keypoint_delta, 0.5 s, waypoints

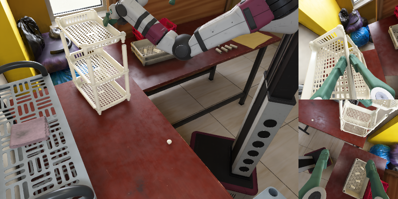R 66 368 1054, -39 86 -33, -63 1 78, 100. L -171 418 912, -61 63 49, 76 27 59, 8. Camera 763, 0 69 73, 100 0 0

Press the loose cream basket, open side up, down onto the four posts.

R500500501 L500506500494498495506503504
